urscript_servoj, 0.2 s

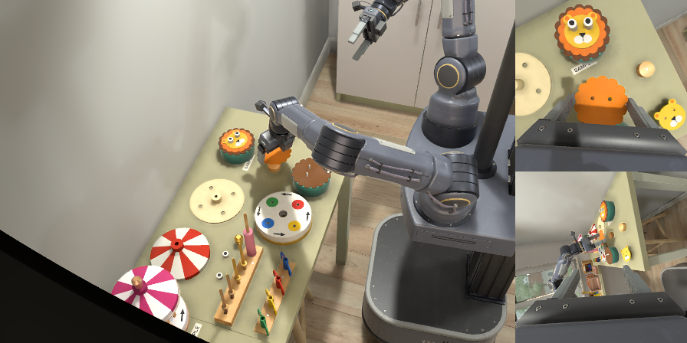R joints 34 14 -16 112 52 83 128, 371 -293 223, 39 85 -34, -14 -31 -94, 80. L joints 9 53 38 91 120 -49 16, 552 45 81, 23 -18 -96, -63 -78 0, 96. Torso joints 446. Camera 210 1127 1336, 23 -61 -76, -96 -25 -8
servoj([0.5984, 0.2407, -0.2759, 1.9632, 0.9035, 1.4573, 2.2378]) # right
rq_move(70) # right
servoj([0.1525, 0.9169, 0.6555, 1.5886, 2.0877, -0.8512, 0.2850]) # left
rq_move(33) # left
set_torso([0.446])

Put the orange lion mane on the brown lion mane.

servoj([0.1204, 0.8080, 0.6140, 1.7226, 2.0777, -0.8185, 0.5313]) # left
rq_move(34) # left
